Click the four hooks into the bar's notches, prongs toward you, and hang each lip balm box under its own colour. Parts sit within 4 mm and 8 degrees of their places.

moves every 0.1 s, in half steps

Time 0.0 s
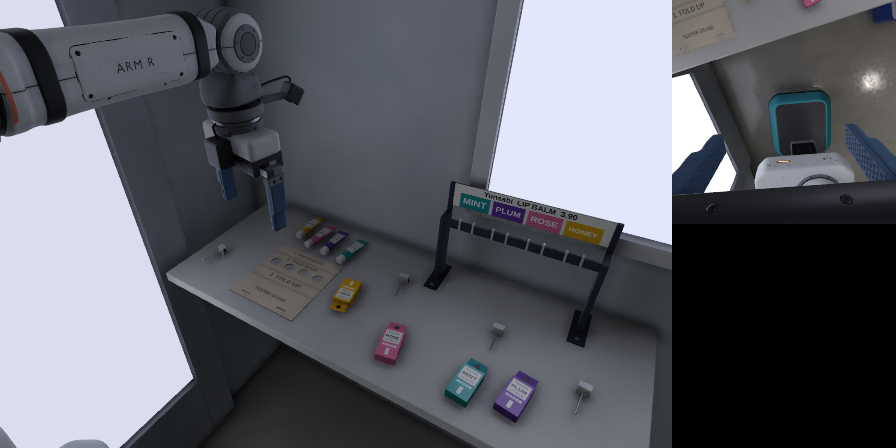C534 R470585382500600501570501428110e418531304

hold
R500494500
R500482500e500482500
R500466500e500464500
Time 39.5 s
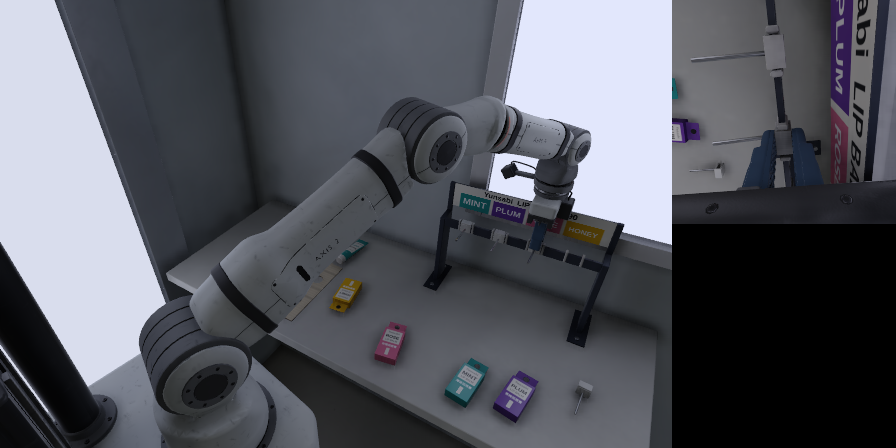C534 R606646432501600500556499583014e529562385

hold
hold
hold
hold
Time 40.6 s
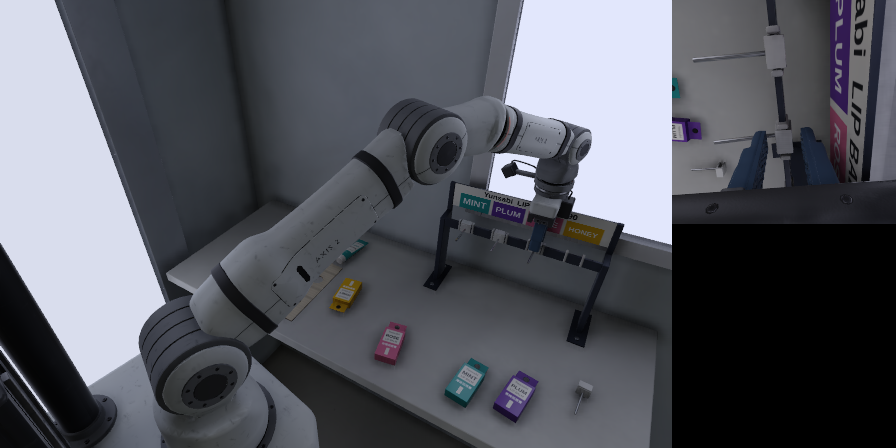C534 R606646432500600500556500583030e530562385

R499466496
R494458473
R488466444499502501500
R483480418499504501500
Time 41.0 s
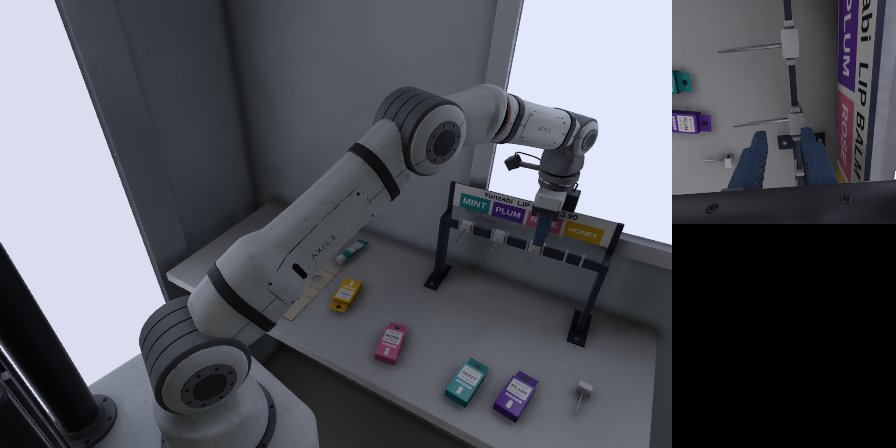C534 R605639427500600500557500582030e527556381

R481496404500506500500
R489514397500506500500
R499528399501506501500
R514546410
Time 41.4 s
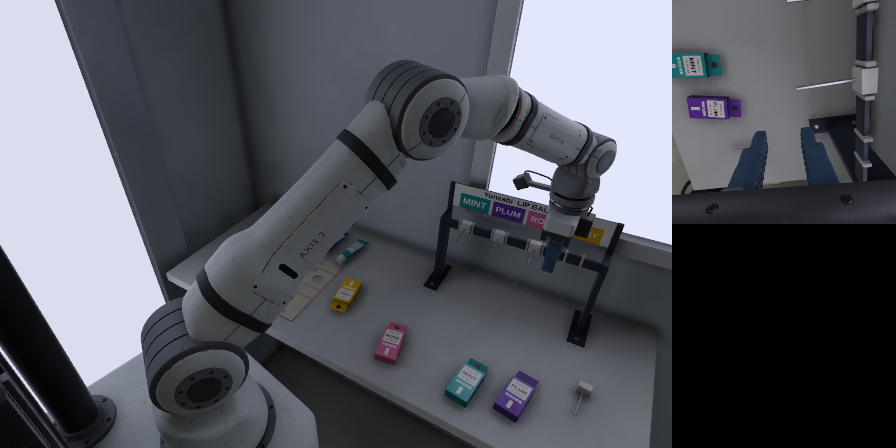C534 R603641407500600500560500580030e525546371

R524558419499502501500
R532568428499502501500
R538572434
R542574436500502500500
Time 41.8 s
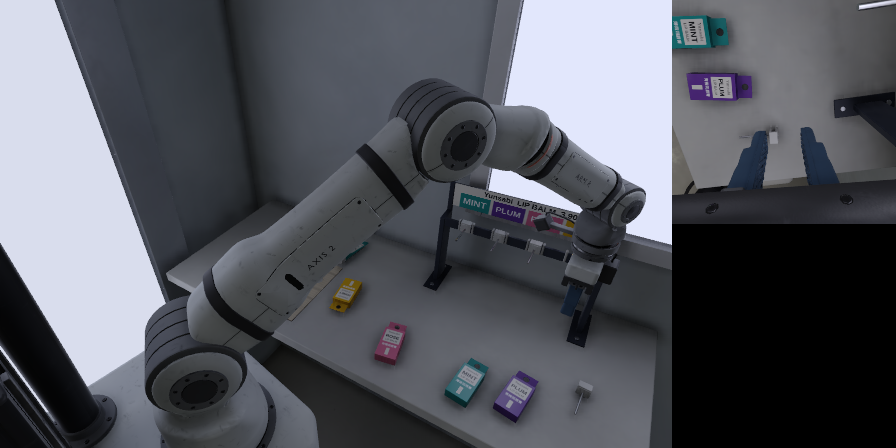C534 R609654391499600500561501579030e532552365

R540574437
R536580444500502497500
R530584452
R520586466
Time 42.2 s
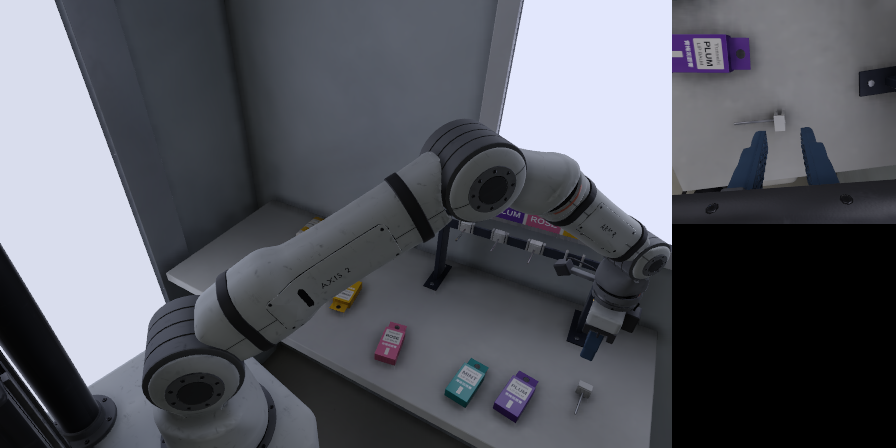C534 R617671379499600500562500578030e540562360

R512580481
R506564492
R502546496
R500524500
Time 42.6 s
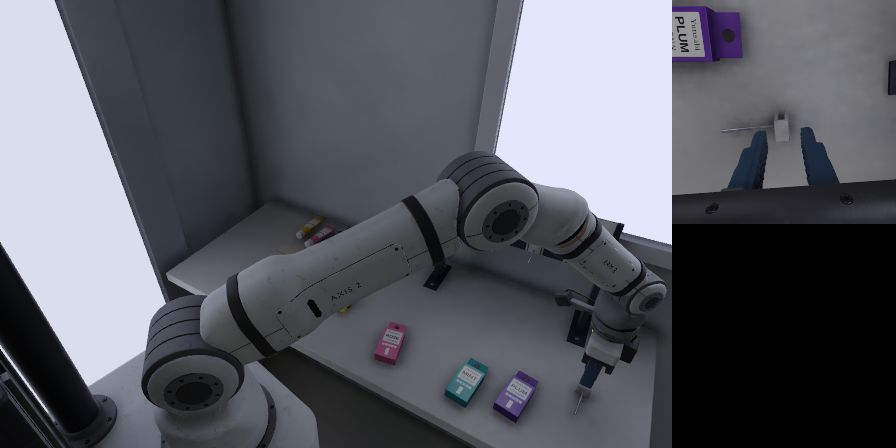C534 R619685377499600500562500578030e545571359

R500510500
hold
R500498500
hold
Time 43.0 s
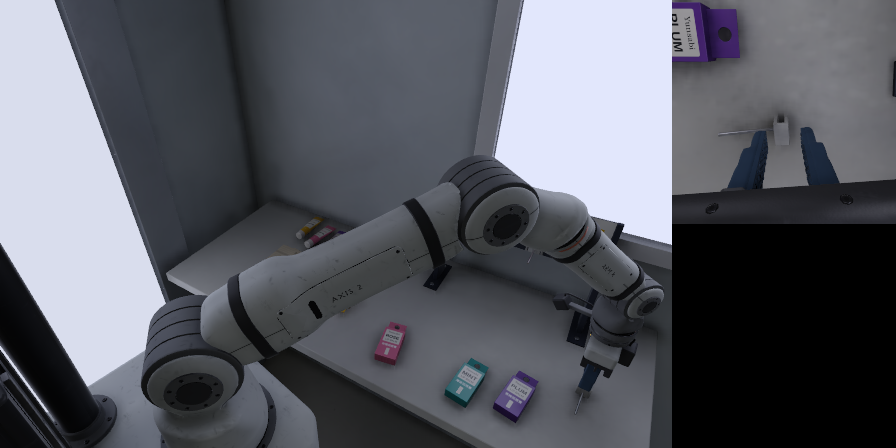C534 R619686377500600500562500578030e545572359

hold
hold
R500498500
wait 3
R499510496501502499500
R497522494
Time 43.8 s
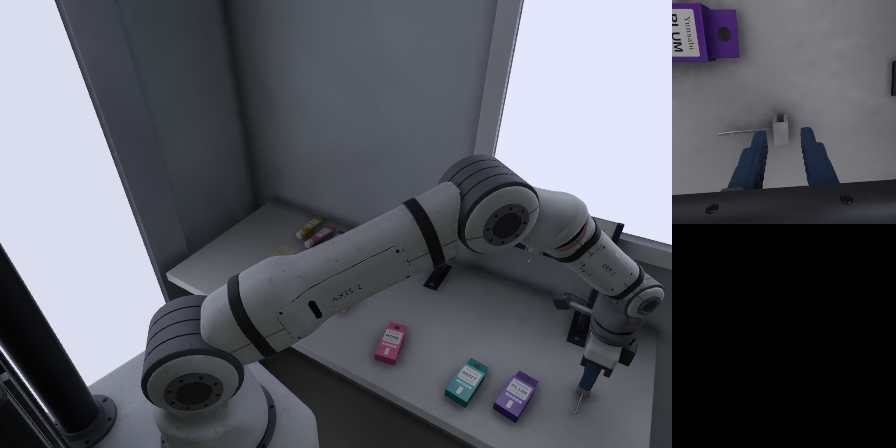C534 R619686377500600500562500578030e545572359

R497528494
R500524497500502500500
R500514500
hold
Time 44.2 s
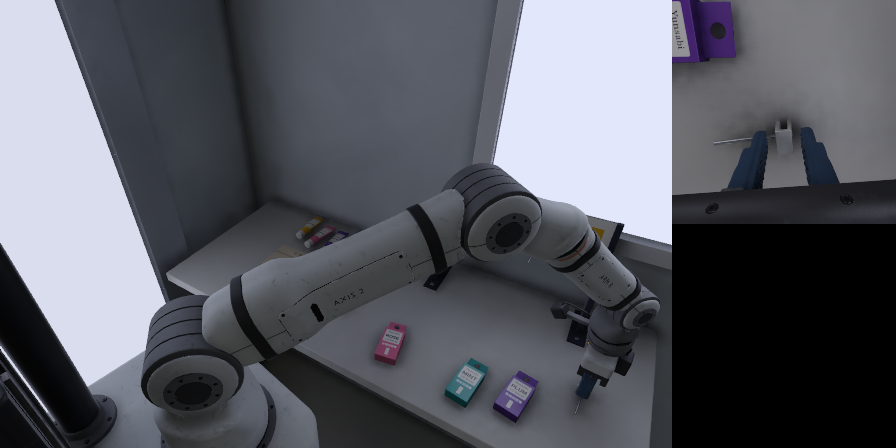C534 R618691376500600500564500577030e546575359

hold
R500498500500500500470
hold
hold
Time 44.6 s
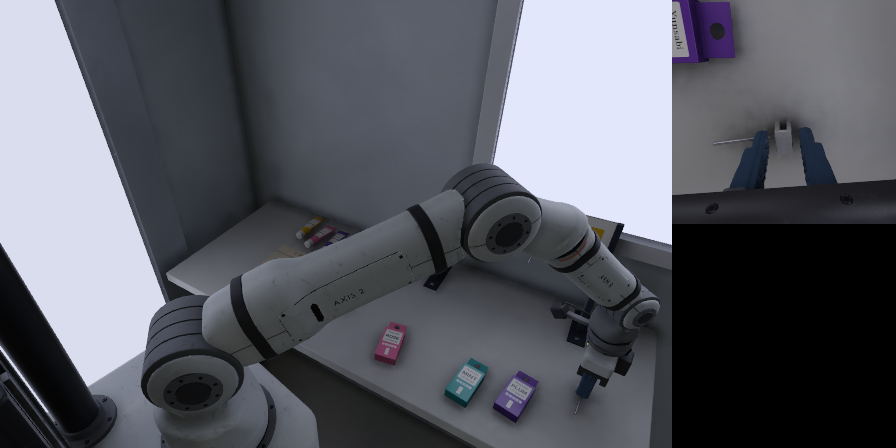C534 R618691376500600500564500577023e546575359

hold
hold
hold
hold
hold
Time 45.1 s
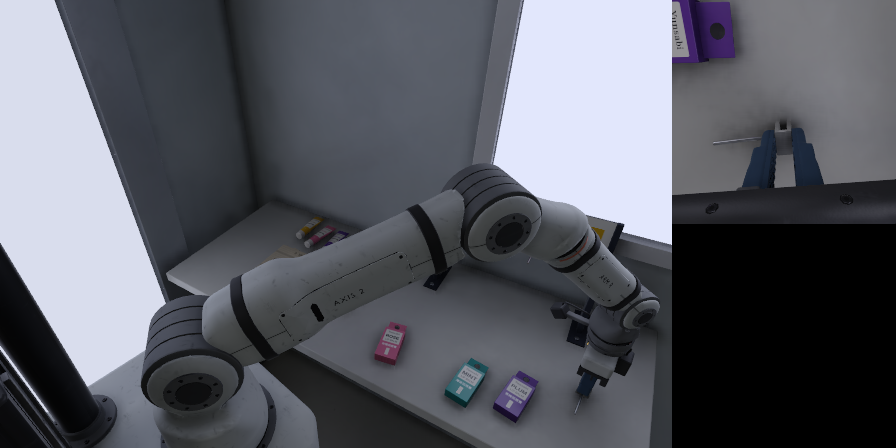C534 R618691376500600500564500577014e546575359

R500476500
R499452501
R498422507500498500500
R496408514
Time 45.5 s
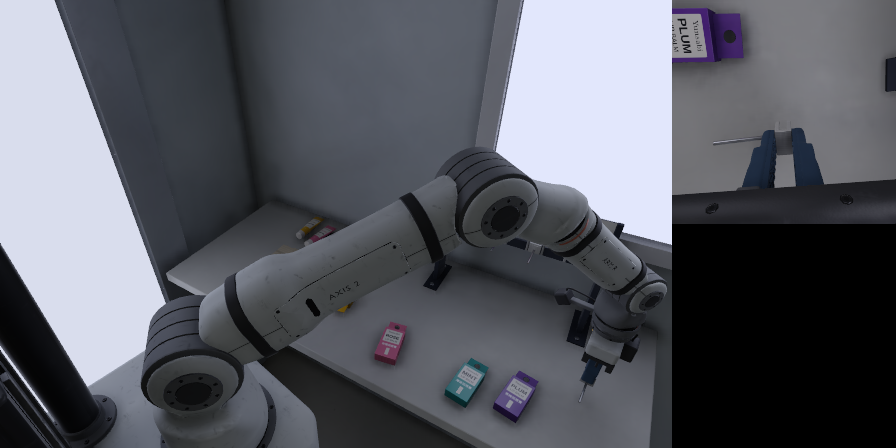C534 R618680377500600501563499578014e544569359

R496398525499496501500
R494398535
R493400546499496501500
R490404555500494503500
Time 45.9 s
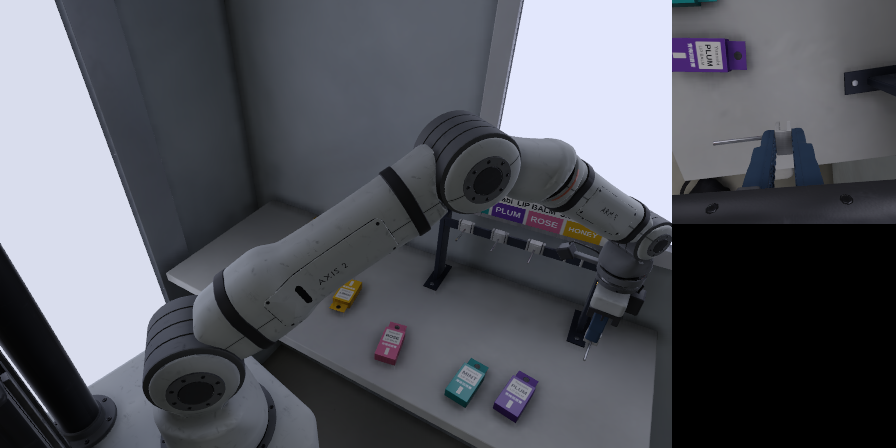C534 R617659385500600500561500579014e538559361

R490406557501494501500
R492408560500494500500
R496414568500494500500
R503426578
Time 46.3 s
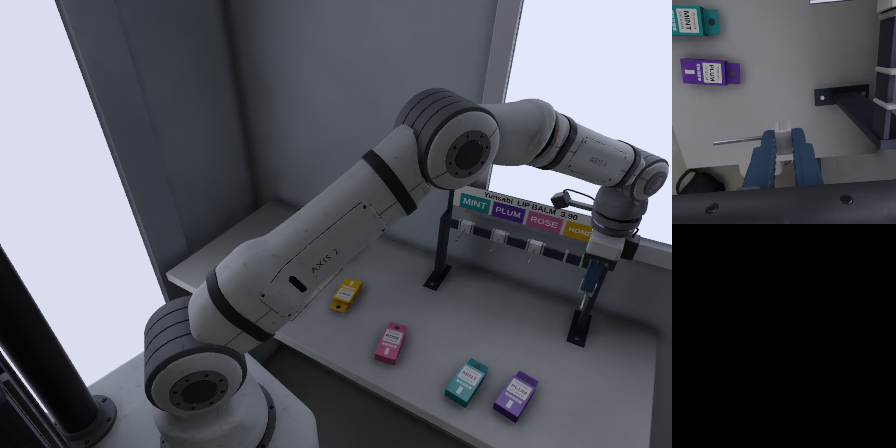C534 R616640398499600500557500582014e533553366

R514448584499496501500
R519472587
R522492582
R523502571501500499500
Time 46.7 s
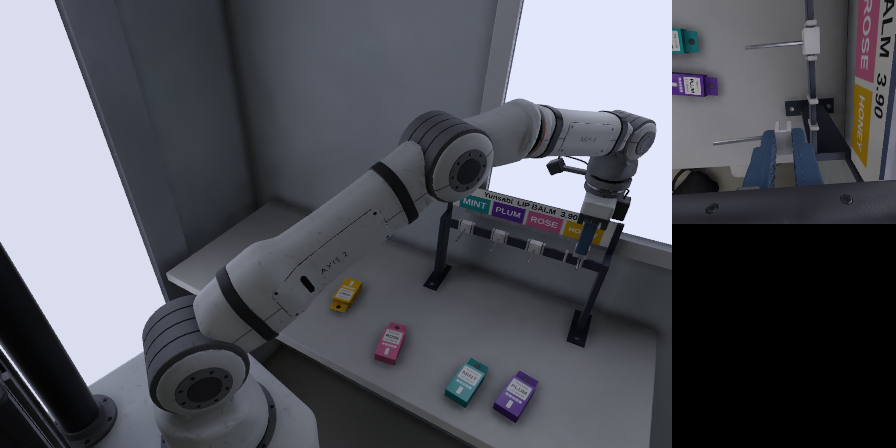C534 R619635416499600499556502583014e535564376

R520514549503500497500
R514520533
R506516516
hold
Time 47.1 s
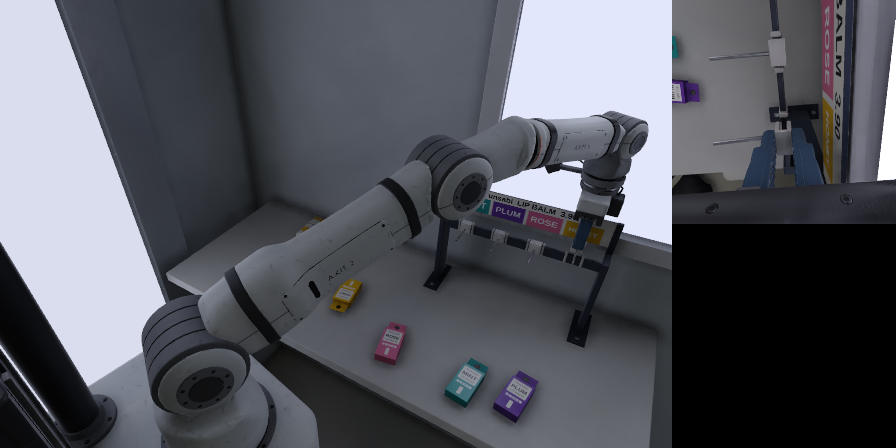C534 R622638422500600500556500583014e538574380

hold
hold
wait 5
R501502499
R500504500
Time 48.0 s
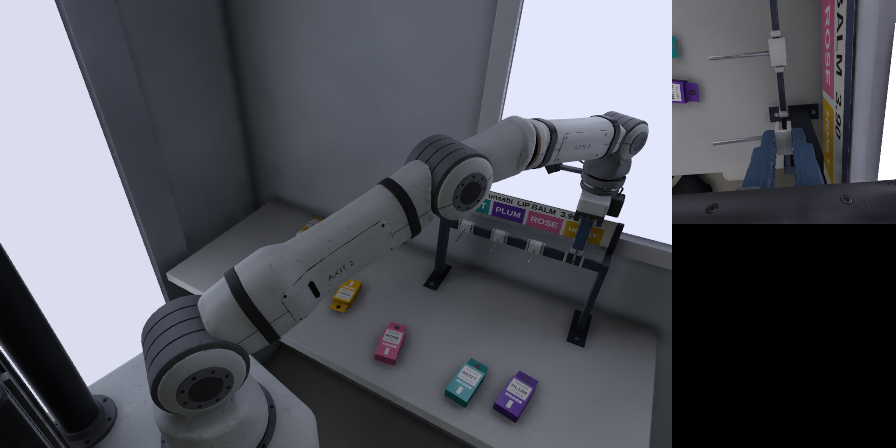C534 R622638421500600500556500583014e538574380

R500506500
R500508500
R500510500
R500512500
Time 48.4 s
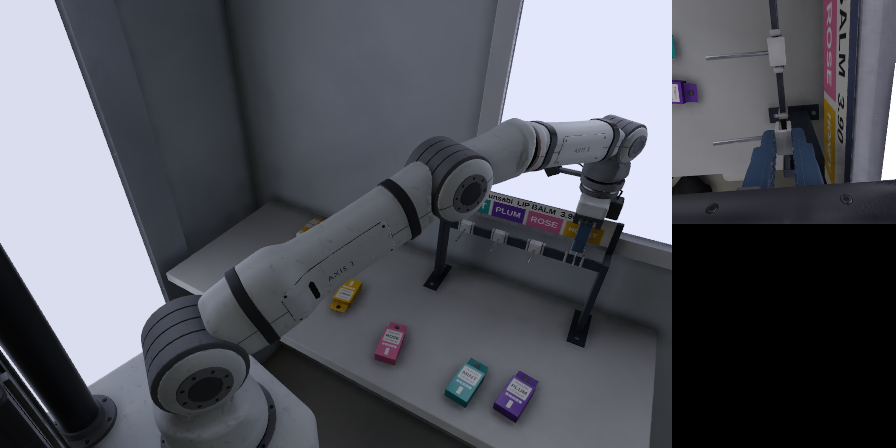C534 R622640421500600500556500583014e539574380

R500512500
R500510500
R500510500
R500510500
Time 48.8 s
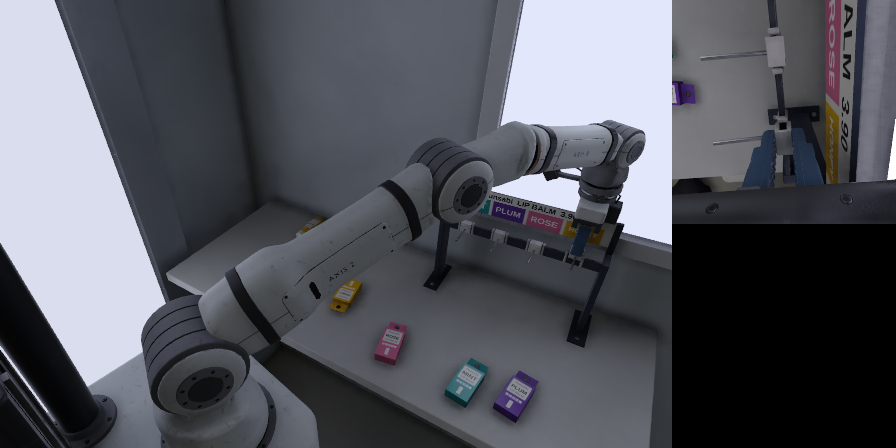C534 R622642422500600500556500583014e539575380

R500512500
R500510500
R499510499
R499510499
